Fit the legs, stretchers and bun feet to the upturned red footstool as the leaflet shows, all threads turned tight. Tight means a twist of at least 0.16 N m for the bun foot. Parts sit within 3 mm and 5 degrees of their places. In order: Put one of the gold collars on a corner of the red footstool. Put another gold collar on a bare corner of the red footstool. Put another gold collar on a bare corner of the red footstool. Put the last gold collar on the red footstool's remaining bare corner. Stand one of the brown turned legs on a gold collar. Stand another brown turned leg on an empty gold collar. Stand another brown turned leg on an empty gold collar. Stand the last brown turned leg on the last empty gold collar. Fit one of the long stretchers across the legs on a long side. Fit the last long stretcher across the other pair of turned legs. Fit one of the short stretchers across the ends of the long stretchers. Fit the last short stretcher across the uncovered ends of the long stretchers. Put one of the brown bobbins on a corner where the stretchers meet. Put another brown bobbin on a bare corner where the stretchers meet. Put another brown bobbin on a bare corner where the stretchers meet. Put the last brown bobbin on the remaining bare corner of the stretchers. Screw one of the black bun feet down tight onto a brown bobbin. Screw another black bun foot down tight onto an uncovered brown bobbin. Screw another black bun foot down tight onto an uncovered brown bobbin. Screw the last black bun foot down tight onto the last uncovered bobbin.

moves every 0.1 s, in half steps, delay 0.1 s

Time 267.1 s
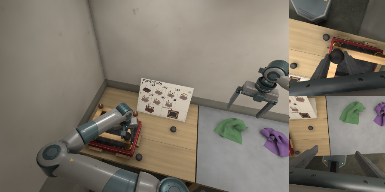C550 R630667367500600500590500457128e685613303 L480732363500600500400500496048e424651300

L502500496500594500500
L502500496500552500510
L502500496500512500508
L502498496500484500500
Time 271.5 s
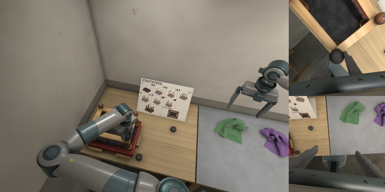C550 R630667367500600500590500457128e685613303 L480732363500600500578500563047e424652300

L502498496500634500500
L502498496500634500500
L502498496500634500500e499506506
L502498496500636500500
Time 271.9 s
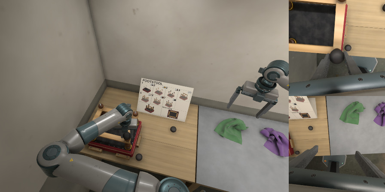C550 R630667367500600500590500457128e685613303 L480732363500600500599500489047e424652300

L502498496500636500500
L502498496500636500500
L502498496500634500500
L502498496500634500500
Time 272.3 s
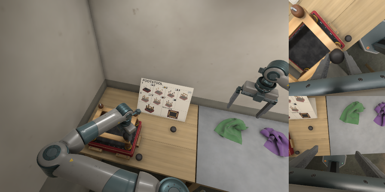C550 R630667367500600500590500457128e685612303 L480732363500600500561500420047e424652300

L502498496500634500500e500502503
L502498496500634500500
L502498496500634500500
L502498496500634500500
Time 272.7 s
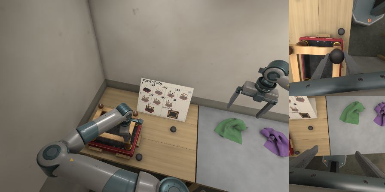C550 R630667367500600500590500457128e685613303 L480732363500600500485500401047e424652300

L502498496500636500500e501506507
L502498496500636500500
L502498496500634500500
L502498496500634500500
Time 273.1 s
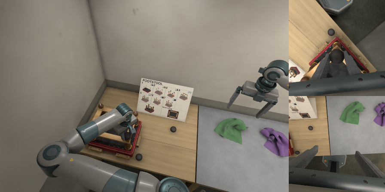C550 R630667367500600500590500457128e685612303 L480732363500600500419500442047e424652300

L502498496500634500500
L502498496500634500500e501500504
L502498496500628500500
L502498496500592500500
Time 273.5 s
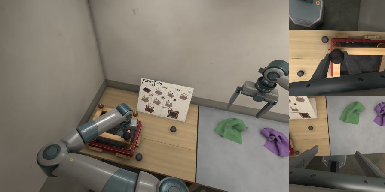C550 R630667367500600500590500457128e685613303 L480732363500600500402500517047e424651300

L502498496500550500510
L502498496500512500500
L502498496500486500500
L502498499500444500500
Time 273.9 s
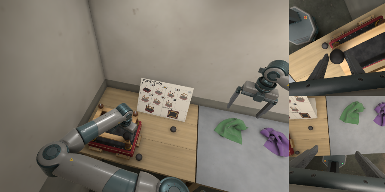C550 R630667367500600500590500457128e685613303 L480732363500600500416500555057e424651300

L502498499500406500500e499508506
L500498497500378500500
L500496497500368500500
L500498497500366500500
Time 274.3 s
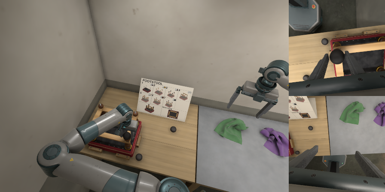C550 R630667367500600500590500457128e685612303 L480732363500600500401500512057e424652300

L502496499500366500500
L502498499500366500500e500502503
L500498497500366500500
L502498496500366500500
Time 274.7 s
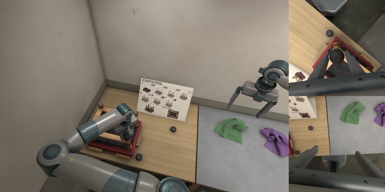C550 R630667367500600500590500457128e685613303 L480732363500600500422500437057e424651300

L502496496500366500500e500504503
L502496496500366500500
L500498497501366502500
L500498497501364502500
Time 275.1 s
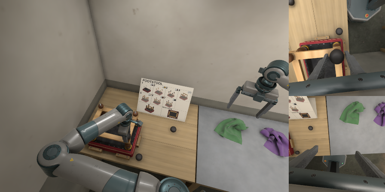C550 R630667367500600500590500457128e685613303 L480732363500600500490500400057e424652300

L502498499500364500500e500504503
L502498499502366499500
L500498497500366500500
L502496496500366500500
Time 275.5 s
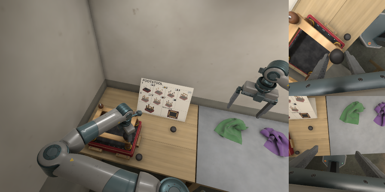C550 R630667367500600500590500457128e685613303 L480732363500600500565500424057e424652300

Re497502505 L502496496500366500500e501506504
L502498496500366500500
L500498497501366502500
L500498497501366502500
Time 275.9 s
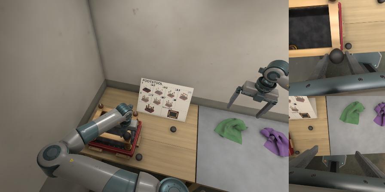C550 R630667367500600500590500457128e685613303 L480732363500600500600500494057e424652300

L502498499500366500500
Re495500504 L502498499500366500500e501506504
L500498497500364500500
L500498497500364500500
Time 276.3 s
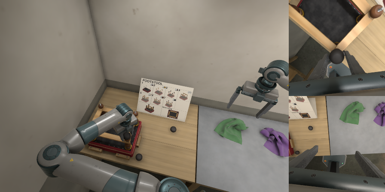C550 R630667367500600500590500457128e685613303 L480732363500600500574500567057e424652300

L502498496500372500500
L502498496500410500500
hold
L500496497500484500500
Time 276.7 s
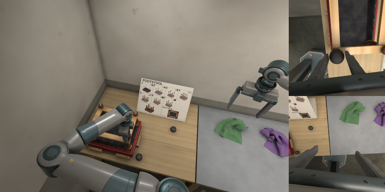C550 R630667367500600500590500457128e685613303 L480732363500600500510500599057e424652300

hold
hold
hold
L503498498500508500460
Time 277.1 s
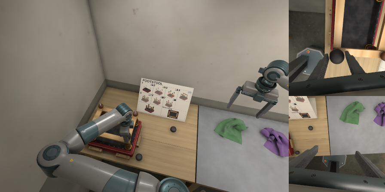C550 R630667367500600500590500457128e685613303 L480732363500600500503500600057e424652300

L503498498500522500460
L500498497500558500460e499508506
L500498497500596500490
L500498497501622502490
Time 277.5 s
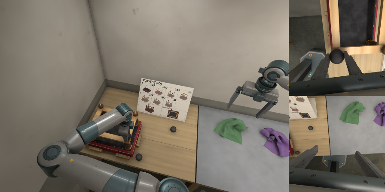C550 R630667367500600500590500457128e685613303 L480732363500600500523500597048e424652300

L500498497501632502490
L500498497500634500500
L500498497500634500500e501500504
L500498497500634500500
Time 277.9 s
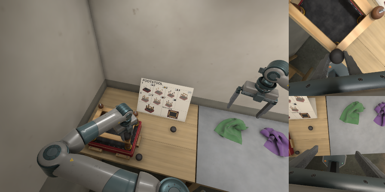C550 R630667367500600500590500457128e685613303 L480732363500600500584500553048e424652300

L500498497500634500500
L503498498500634500500e499504506
L503498498500634500500
L503498498500634500500
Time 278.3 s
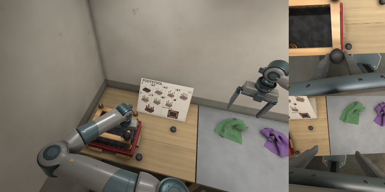C550 R630667367500600500590500457128e685613303 L480732363500600500597500477048e424652300

L503498498500636500500
L503498498500636500500
L502498496500634500500e500504503
L502498496500634500500
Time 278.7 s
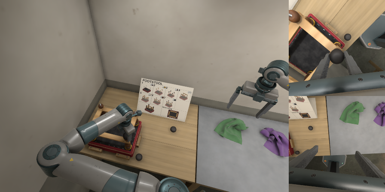C550 R630667367500600500590500457128e685613303 L480732363500600500551500414048e424652300

L502498496500634500500
L502498496500634500500
L503498498500634500500
L503498498500636500500e499506506
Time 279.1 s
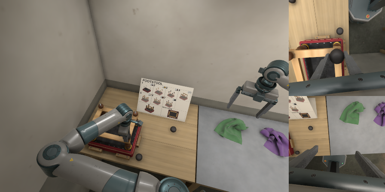C550 R630667367500600500590500457128e685613303 L480732363500600500474500403048e424652300

L503498498500636500500
L502498496500636500500
L502498496500634500500
L502498496500634500500
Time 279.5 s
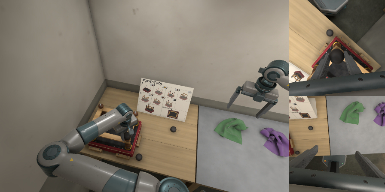C550 R630667367500600500590500457128e685613303 L480733363500600500412500452048e424652300

L502498496500634500500e501502504
L502498496500634500500
L502498496500628500500
L502498496500592500500
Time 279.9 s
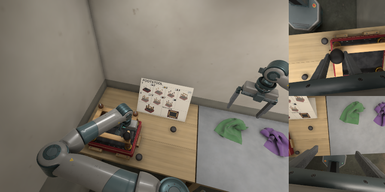C550 R630667367500600500590500457128e685613303 L480733363500600500404500529048e424652300

L502498496500550500510
L502498496500512500508
L500498497500486500500
L500498497500444500500
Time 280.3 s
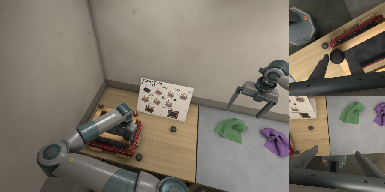C550 R630667367500600500590500457128e685613303 L480733363500600500417500555056e424651300

L500498497500406500500e500504503
L500498497500378500500
L500498497500368500500
L500496497500366500500e500504503
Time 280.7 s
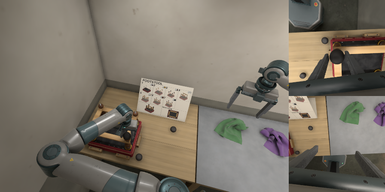C550 R630667367500600500590500457128e685613303 L480733363500600500400500504056e424651300

L503496498500366500500
L503498498500366500500
L503498498500366500500
L500498497500366500500e500504503
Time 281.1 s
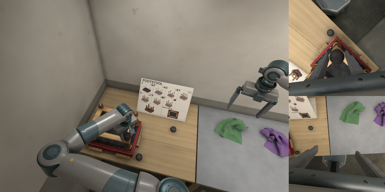C550 R630667367500600500590500457128e685613303 L480733363500600500427500431056e424652300

L500498497500366500500
L500498497500366500500
L500496497500364500500
L500496497500364500500e500504503
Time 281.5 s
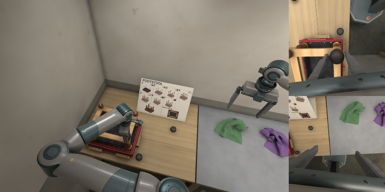C550 R630667367500600500590500457128e685613303 L480733363500600500499500400056e424652300

L502498496500366500500
L502498496501366502500
L502498499501366502500
Re497502505 L502498499501366502500e501506504
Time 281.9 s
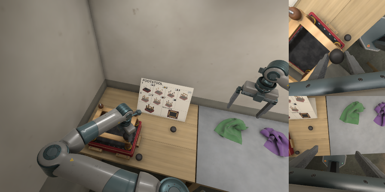C550 R630667367500600500590500457128e685613303 L480733363500600500571500430056e424652300

L502498499502366499500
L500496497502366499500
L500498497500366500500
L502498496500366500500
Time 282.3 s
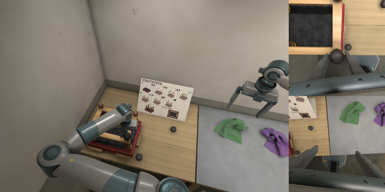C550 R630667367500600500590500457128e685613303 L480733363500600500600500502056e424652300

L502498496500366500500e501508507
L502496496500366500500
L500496497500364500500
L500498497500364500500
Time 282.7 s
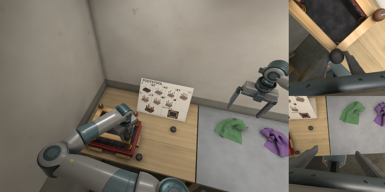C550 R630667367500600500590500457128e685613303 L480733363500600500568500573056e423653300

L500498497500372500500
L500498497500410500500
hold
hold
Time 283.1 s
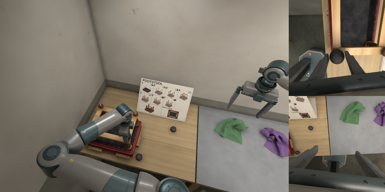C550 R630667367500600500590500457128e685613303 L480733363500600500508500600056e423652300

hold
hold
hold
L503498498500508500460
L503498498500520500460
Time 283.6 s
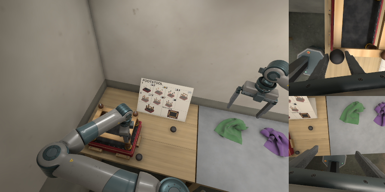C550 R630667367500600500590500457128e685613303 L480733363500600500505500600056e423652300

L502498496500558500490e501508507
L502498496500594500490
L502498496500620500490
L502498496501630502500
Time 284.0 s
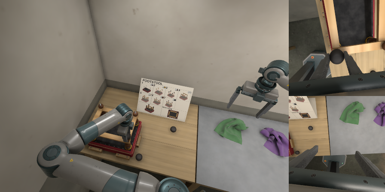C550 R630667367500600500590500457128e685613303 L480733363500600500533500594048e423653300

L502498496501634502500
L502498496500636500500e501504507
L502498496500636500500
L502498496500634500500
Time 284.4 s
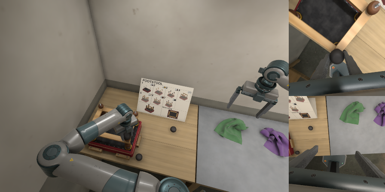C550 R630667367500600500590500457128e685613303 L480733363500600500590500544048e424652300

L502498496500634500500
L502498496500634500500
L502498496500634500500e500502503
L502498496500634500500
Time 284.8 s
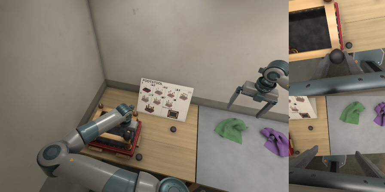C550 R630667367500600500590500457128e685613303 L480733363500600500594500466048e424652300

L502498496500636500500
L502498496500636500500
L502498496500634500500e501506507
L502498496500634500500
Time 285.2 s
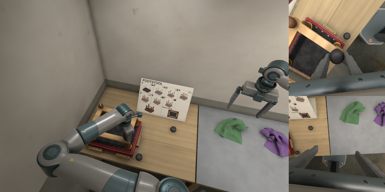C550 R630667367500600500590500457128e685613303 L480733363500600500541500409048e424652300

L502498496500634500500
L502498496500636500500
L502498496500634500500
L502498496500634500500
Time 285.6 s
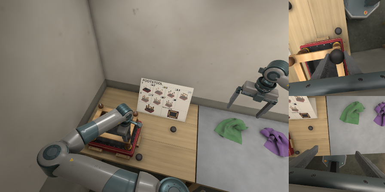C550 R630667367500600500590500457128e685613303 L480733363500600500463500407048e424652300

L502498496500634500500e500502503
L502498496500636500500
L502498496500636500500
L502498496500634500500
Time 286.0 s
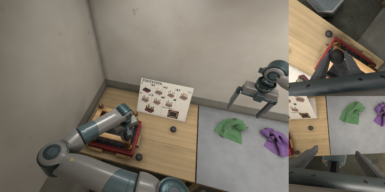C550 R630667367500600500590500457128e685613303 L480733363500600500407500462048e424652300

L502498496500634500500e499506506
L503498498500628500500
L503498498500592500500
L503498498500550500510
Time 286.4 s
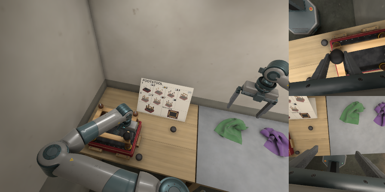C550 R630667367500600500590500457128e685613303 L480733363500600500408500539048e424652300

L503498498500512500508
L500498497500484500500
L500498497500444500500
L499498498500406500500
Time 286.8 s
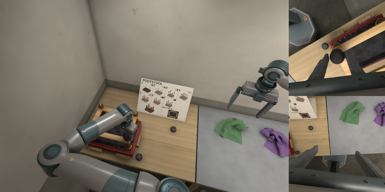C550 R630667367500600500590500457128e685613303 L480733363500600500417500555056e424652301

L500496497500380500500
L500496497500368500500e500504503
L502496496500366500500
L502498496500366500500
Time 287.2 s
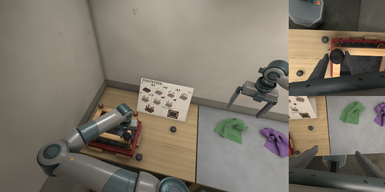C550 R630667367500600500590500457128e685613303 L480733363500600500400500496056e424651301

L500498497500366500500
L500498497500366500500e501504504
L500498497500364500500
L500498497501366502500
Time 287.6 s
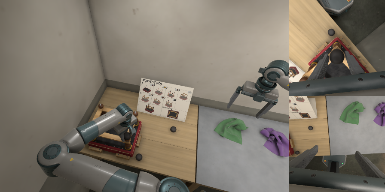C550 R630667367500600500590500457128e685613303 L480733363500600500433500426056e424652300

L500498497501366502500
L503498498500366500500e499506506
L503496498502366499500
L502496499502366499500
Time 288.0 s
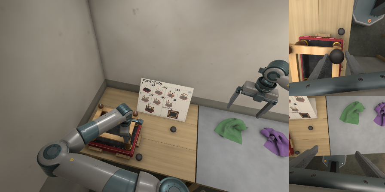C550 R630667367500600500590500457128e685613303 L480733363500600500507500400056e424652300

L500498497500366500500
L500498497500364500500
L502498496500364500500e500504503
L502498496500366500500
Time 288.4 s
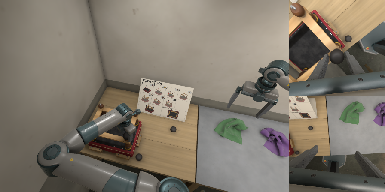C550 R630667367500600500590500457128e685613303 L480733363500600500577500436056e424652300

L500498497500366500500
L500496497500366500500
L500496497501366502500e501506507
L502498496500366500500
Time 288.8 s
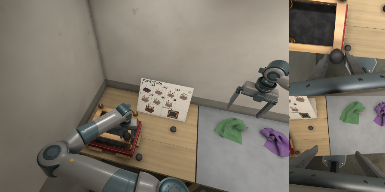C550 R630667367500600500590500457128e685613303 L480733363500600500599500510056e424652300

L503498498500366500500
L500498497500366500500
L500498497500366500500
L500498497500372500500e501508507
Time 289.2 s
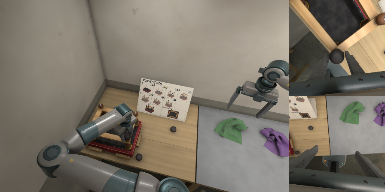C550 R630667367500600500590500457128e685613303 L480733363500600500562500578056e424652300

L500498497500410500500
L502496499500452500500
hold
hold
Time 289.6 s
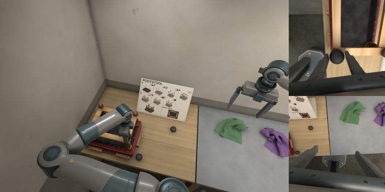C550 R630667367500600500590500457128e685613303 L480733363500600500509500600056e423653300

L502498496
hold
L502498496500504500460
L500498497500512500460
L500498497500538500460
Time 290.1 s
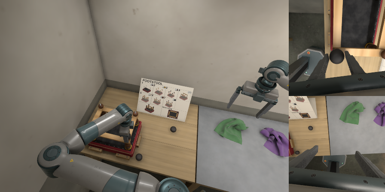C550 R630667367500600500590500457128e685613303 L480733363500600500507500600048e423653300

L500498497501576502490
L500498497501606502490
L500498497500624500490
L500498497500630500500e499504506
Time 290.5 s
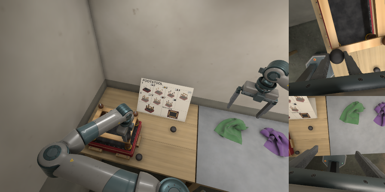C550 R630667367500600500590500457128e685613303 L480733363500600500542500591047e424653300

L500498497500630500500
L502498499500630500500
L502498499500630500500
L502498499500632500500
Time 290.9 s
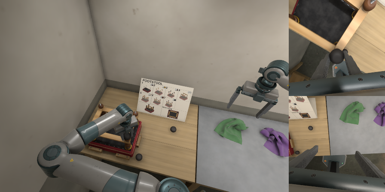C550 R630667367500600500590500457128e685613303 L480733363500600500593500536047e424653300

L502498499500632500500e499504506
L502498499500632500500
L502498499500632500500
L502498499500632500500
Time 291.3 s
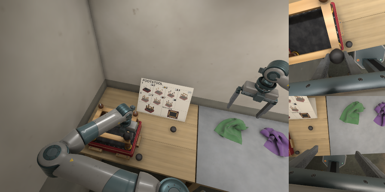C550 R630667367500600500590500457128e685613303 L480733363500600500591500459047e424653300

L503498498500630500500
L503498498500630500500
L503498498500632500500e499506506
L503498498500632500500
